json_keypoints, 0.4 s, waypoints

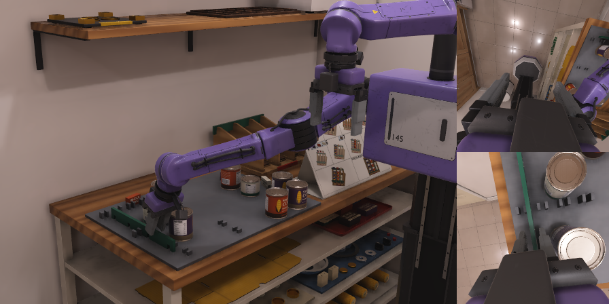R 641 -466 934, 0 -41 -91, -100 -1 0, 27. L 489 -17 1288, 0 0 -100, 0 -100 0, 94. Base. Camera 1445 635 1599, -66 -68 -31, -72 70 1
{"right": {"points": [641.2, -417.7, 1043.9, 664.7, -466.3, 934.2, 617.7, -466.7, 934.4]}, "left": {"points": [489.4, -16.8, 1408.3, 489.3, -73.8, 1288.3, 489.3, 40.2, 1288.3]}, "base": [0.0, 0.0, 0.000]}

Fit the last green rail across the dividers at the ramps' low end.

{"right": {"points": [641.2, -417.7, 1030.4, 665.2, -466.2, 920.7, 618.2, -466.7, 920.7]}, "left": {"points": [489.2, -17.0, 1408.4, 489.1, -73.9, 1288.4, 489.1, 40.1, 1288.4]}}
